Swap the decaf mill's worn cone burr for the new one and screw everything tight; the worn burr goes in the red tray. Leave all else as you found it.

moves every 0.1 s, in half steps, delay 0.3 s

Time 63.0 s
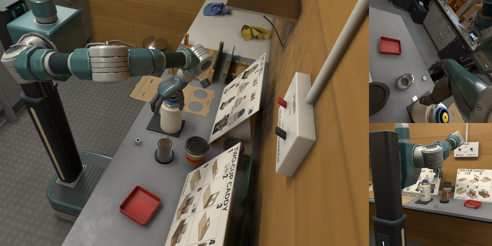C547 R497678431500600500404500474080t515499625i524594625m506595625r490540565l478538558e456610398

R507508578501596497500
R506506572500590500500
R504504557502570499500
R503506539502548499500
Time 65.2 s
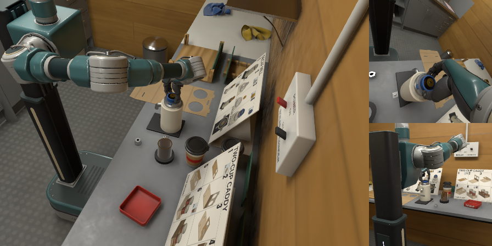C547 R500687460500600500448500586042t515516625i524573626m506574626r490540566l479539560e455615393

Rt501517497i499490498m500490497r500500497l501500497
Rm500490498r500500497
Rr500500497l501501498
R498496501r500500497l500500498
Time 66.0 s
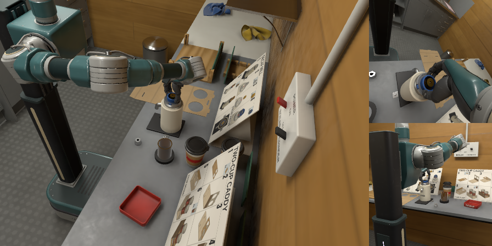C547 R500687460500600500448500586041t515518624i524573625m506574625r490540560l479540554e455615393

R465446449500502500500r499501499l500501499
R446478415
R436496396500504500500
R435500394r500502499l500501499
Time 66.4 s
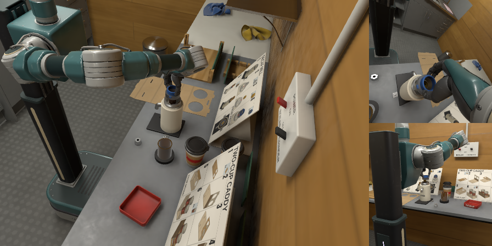C547 R499675458501600500448500586040t515517624i524572625m506574625r490541557l479540552e451608391

R434500397498504501500e422498425
R435504399e419502433
R438514400498502501500e418514435
R440532403501502502500e424526441
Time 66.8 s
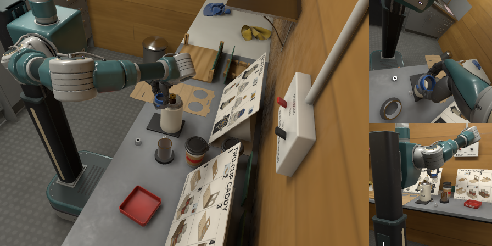C547 R488672437501600500450500587040t515517624i524572625m506574625r490542556l478541551e437606373

R448560419e439550447
R461586437498502501500e459564459
R475608463e487558477
R487616484498502501500e508560489
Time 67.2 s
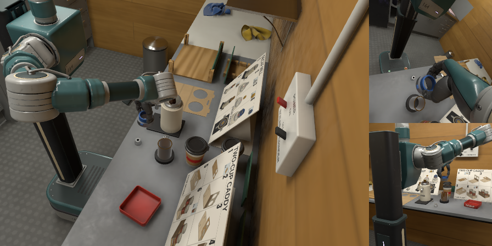C547 R476674417501600500452501588040t515517624i524572625m506574625r490543556l478542551e420608359

R495620498e514570492
R498620501e520568498
R498608501e526556506
R496590502e523542508
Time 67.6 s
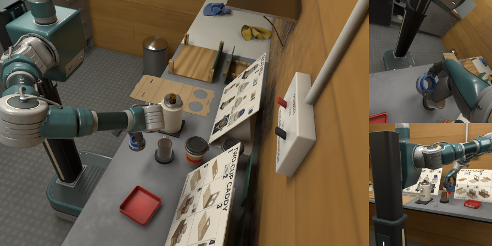C547 R469697405500600500453500588040t515517624i524572625m506574625r490543556l478542551e416621353

R497562504
R498538501
R498516501
hold
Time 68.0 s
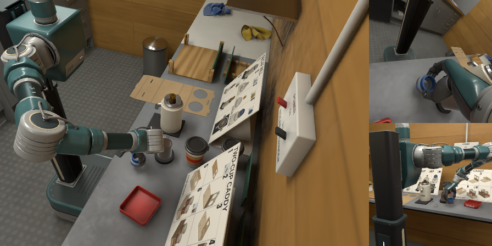C547 R469721405500600500454500589040t515517624i524572625m506574625r490543556l478542551e421633354

hold
R499502503t501513498i499493499m500493498
Rt500504500i500498500m500498500
Rt500499500i500501500m500501500
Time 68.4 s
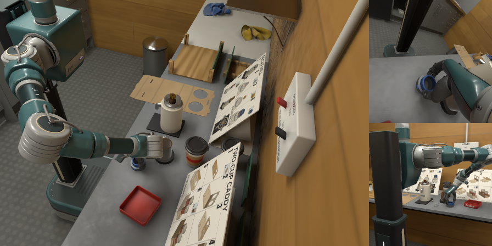C547 R469726405501600500454501589041t516517624i524572625m506574625r490543556l478542551e422636354

R499496503t500499500i500501500
R498478501t500499500i500502500m500502500
R499450503t500498500i500502500m500502500
R499414503500504500500t500495500i500507500m500507500r500499501l500499501
R499390503500506500500t500494500i500509500m500509500r500499502
R500378504500506500500m500506500r500498506l501498505e471448493
R502376508500506500500r500499504l501499503
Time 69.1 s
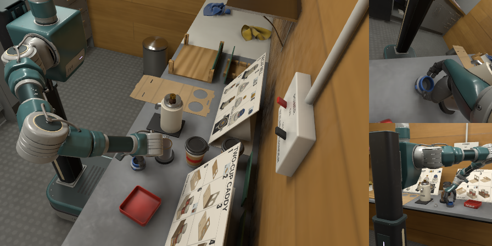C547 R470721405500600500454500589046t516515624i524575625m506576625r490543556l478542551e421633354

R512380525498510501500l501498504
R522390545498514501500i499501500r500498503l501498503
R540418572501520502500r500498503
R554448594501524502500r500499503l500500502e554464536
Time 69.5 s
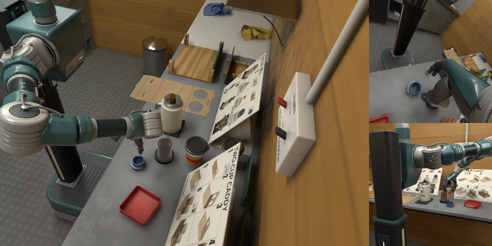C547 R470697405501600500458501591059t515509624i524584625m506584625r490541561l478540555e414623352

R562478608500524500500
R564496611499524498500
R562504612499524498500r500501501l500501501
R562506612502524499500r500501501
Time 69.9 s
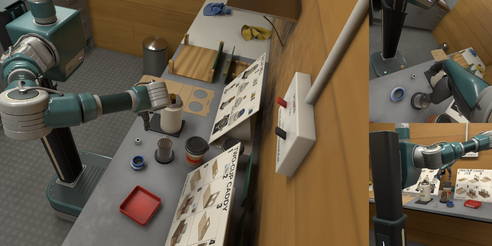C547 R475680416500600500468500595060t516509624i523584625m506584625r490539564l479538558e420614357

R560508609502524499500r500501501
R555508600501522497500
R544504579501518497500
R529502552501512497500
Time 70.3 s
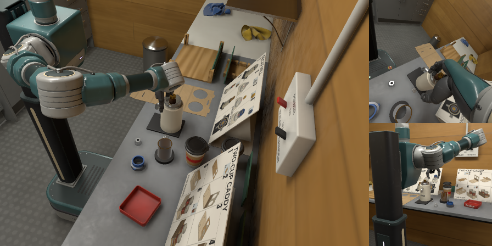C547 R490678442500600499487501599060t516509624i523584625m506584625r490540565l478539559e436611369

R515502526
hold
hold
hold
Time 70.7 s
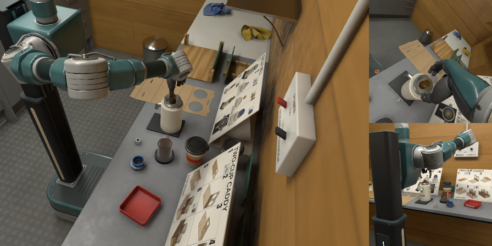C547 R500679459500600500500500600060t516509624i523584625m506584625r490540566l478539559e445609381

hold
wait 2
R499516503500502500500t499506500i500495500m500495500
R499532503
R498536501i500495500m500495500
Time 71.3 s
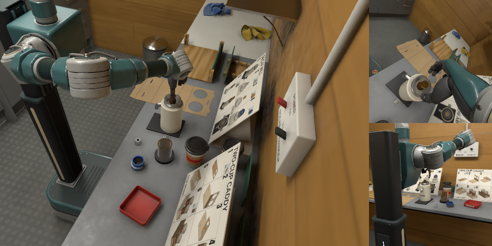C547 R500679460500600500500500600060t516509624i523584625m506584625r490540566l478539559e446609382

R498528501t500504500i500495500m500495500
R497516504t500504500i500495500m500495500
R497506504t500504500i500495500m500495500
Rt500504500i500495500m500495500
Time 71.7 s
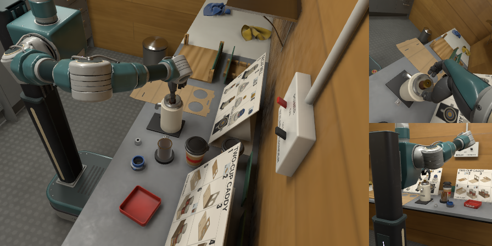C547 R500684460500600500501500600051t515514624i523580625m506580626r490540566l478539559e447612382

Rt500504500i500495500m500495500
Rt500504500i500495500m500495500
Rt500504500i500495500m500495500
Rt500504500i500495500m500495500
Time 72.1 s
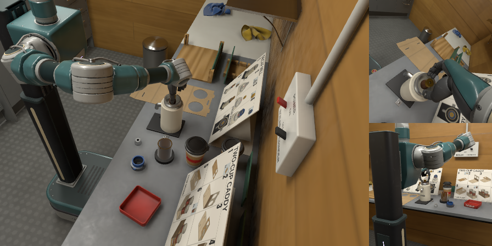C547 R500687460500600500501500600039t515519624i523573625m506573626r490540566l478539559e447613382

Rt500505500i500495500m500495500
Rt500505500i500495500m500494500
R499498503498498501500t500505500i500495500m500494500
R499500503498496501500t500505500i500494500m500500499
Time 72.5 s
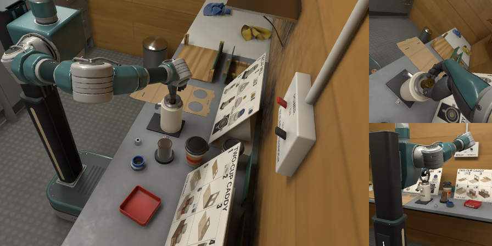C547 R500687460500600500501500600029t515523624i523567625m506567626r490540566l478539559e447613382

R498500501500492500500t500501500i500499500m500498499
R498500501500484500500t501513496i499494497m500492496r500500499l500500499
R498500501500474500500t502523492i498489496m499486495r500500497l501500497
R499500503500462500500t502525491i498486495m499484494
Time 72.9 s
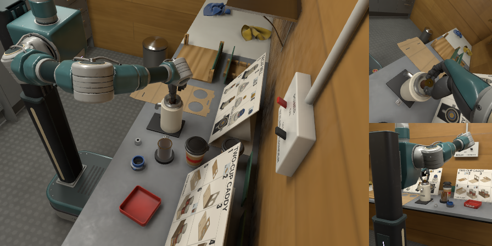C547 R500687460500600499500501600019t515528625i524562626m506562626r490540566l478539559e448613382

R497498502500448500500t501522492i498488496m500487495r500500497l501501497
R498498501500424500500r500500497
R499500503500402500500m500487494r500500497l500500498
R499498503498392501500r500500497l500500498e550526594
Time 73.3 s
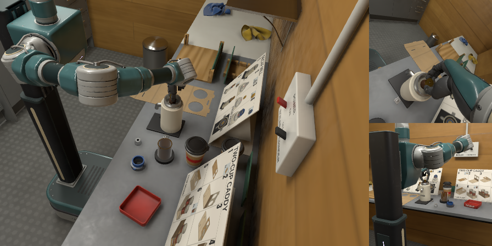C547 R500687460500600500482500598015t516531624i524561625m505561626r490540563l479539557e450617384

R498498501498388501500t500524491i498488495l500500498
R499498503498388501500t501527489i498486494m500485492r500501497l500501498
R499498503500388500500t501530487i497485494m500483492l500501498
R498498501498388501500t501531486i497484494m499483491e519530572
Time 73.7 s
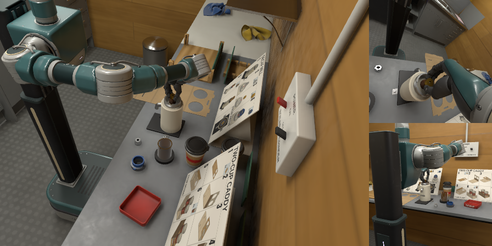C547 R500687460500600500433500574015t516531624i524560625m506561626r490540560l479540555e459623397

R498498501497388499500r499501499l500501499
R499498503498390501500l500501499e504486548
R497496502499388498500
R497496502499388498500r500501499
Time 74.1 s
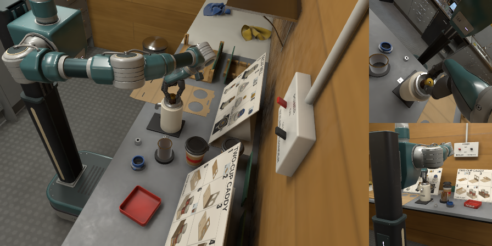C547 R500687460500600501400500502014t516531624i524560625m506561626r490541557l479541552e464627414

R497498502500388500500e496488489
R497498502498388501500e495502471
R496496500500386500500
R497496502501386497500e480434468
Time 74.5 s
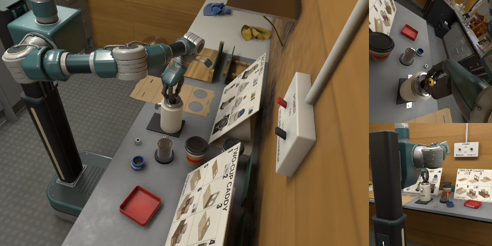C547 R501687460500600501437500422013t517532624i525559625m503560625r490542556l478542551e464623420

R497496499501388497500t500530487i496484493r500501500e471416464
R497496499500388500500e471448443
R497498499501388502500
R497498499501388502500
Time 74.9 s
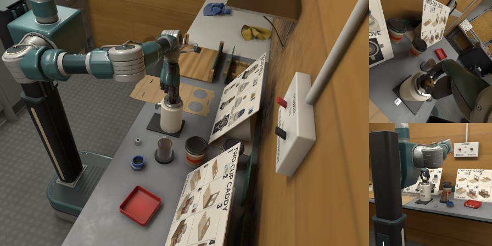C547 R500687460500600500514500401012t516532624i525559625m503560625r490542556l478542551e462618414

R497498499502388499500
R497498499502388499500
R497498499503390501500
R498498501503396501500
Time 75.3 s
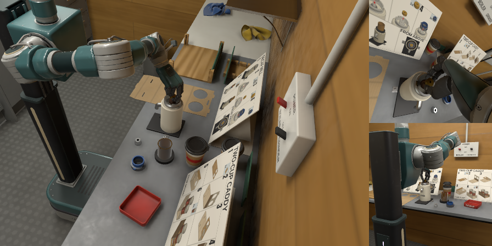C547 R500687460499600499581500442012t516532624i525559625m503560625r490543556l478542551e456610400

R498498501502402499500t499530486i495484493
R498500501502414499500
R498500501503430501500
R500498500503454501500e487500484
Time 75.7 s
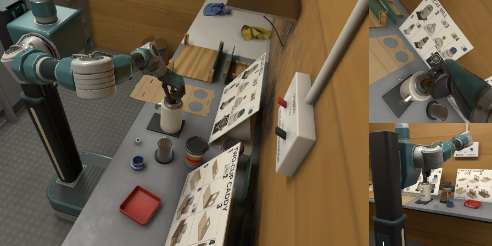C547 R500687460499600499599501517012t516532624i525559625m503560625r490543556l478542551e447611382

hold
R500498500500496500500
hold
Rt498529488i498483493m502483492
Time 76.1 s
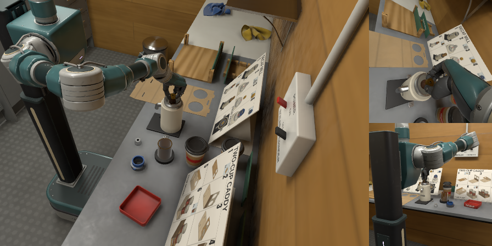C547 R500687460500600499577500563013t515532624i522560625m503560625r490543556l478542551e443613376

Rt499514495i499492497m502492496
R500498500500506500500t501500500i499500500m500499500
R500500500500520500500t500499500i499501500m500501500
R500500500500538500500t500499500i499501500m499501500
